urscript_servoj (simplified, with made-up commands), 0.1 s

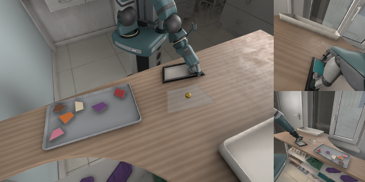R joints -72 11 129 -2 33, 182 487 12, -26 25 -93, 69 73 1, 31, tips 16 15 108, 16 79 108, 6 44 68. Torso joints 491. Base. Camera 735 601 530, -46 -42 -78, -58 81 -9
servoj([-1.2643, 0.1871, 2.2469, -0.0303, 0.5737])
rq_move(172)
set_thumb([0.016, 0.015, 0.108])
set_index([0.016, 0.079, 0.108])
set_middle([0.006, 0.044, 0.068])
set_torso([0.491])
set_base([0.000, 0.000, 0.0000])

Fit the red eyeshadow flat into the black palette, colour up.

servoj([-1.2548, 0.1708, 2.2473, -0.0163, 0.5680])
rq_move(184)
set_thumb([0.017, 0.020, 0.107])
set_index([0.017, 0.074, 0.108])
set_middle([0.006, 0.044, 0.075])
set_base([0.000, 0.000, 0.0002])
